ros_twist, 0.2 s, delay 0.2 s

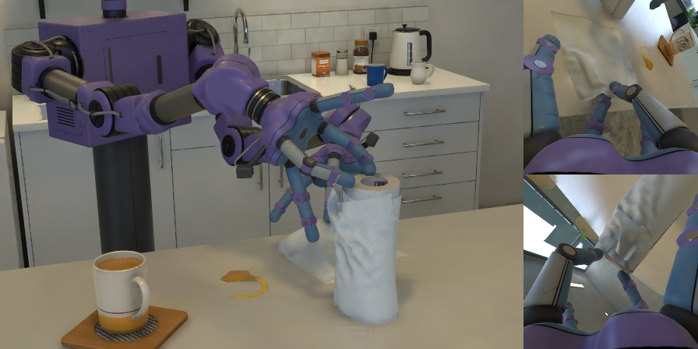R 1028 -296 1255, 88 13 -45, -15 99 0, 46, tips 0 -33 179, 146 0 158, 0 33 179, -146 0 158. L 802 -81 1068, 41 -74 -53, 21 -49 85, 0, tips 0 10 182, 116 0 177, 2 -7 182, -115 0 177. Camera 1782 -1286 1633, -67 69 -29, 72 69 -2

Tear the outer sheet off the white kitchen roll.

right_twist: {linear: {x: 0.000, y: 0.000, z: 0.000}, angular: {x: 0.00, y: 0.00, z: 0.00}}
right_gripper: {position: 0.031}
right_thumb: {thumb_x: 0.000, thumb_y: 0.000, thumb_z: 0.000}
right_index: {index_x: 0.000, index_y: 0.000, index_z: 0.000}
right_middle: {middle_x: 0.000, middle_y: 0.000, middle_z: 0.000}
right_ring: {ring_x: 0.000, ring_y: 0.000, ring_z: 0.000}
left_twist: {linear: {x: 0.000, y: 0.000, z: 0.000}, angular: {x: 0.00, y: 0.00, z: 0.00}}
left_gripper: {position: 0.000}
left_thumb: {thumb_x: 0.000, thumb_y: 0.000, thumb_z: 0.000}
left_index: {index_x: 0.000, index_y: 0.000, index_z: 0.000}
left_middle: {middle_x: 0.000, middle_y: 0.000, middle_z: 0.000}
left_ring: {ring_x: 0.000, ring_y: 0.000, ring_z: 0.000}
